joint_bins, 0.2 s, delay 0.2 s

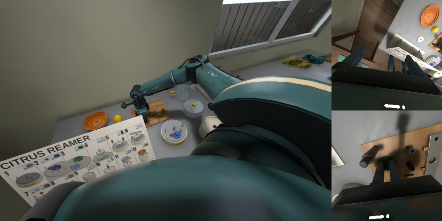R joints 79 39 -109 80 -94 62 -29, 502 -234 829, 0 2 -100, 96 -29 0, 16. L joints 114 45 -86 73 -79 115 -149, 505 314 1252, 0 0 -100, 0 -100 0, 110. Torso joints 458. Base. Head -42 48. Camera 88 -53 1385, 50 -45 -74, -67 -74 0

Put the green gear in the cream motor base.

142 136 123 143 133 133 132 0 128 128 128 127 128 129 128 255 127 128 128 128 128 128
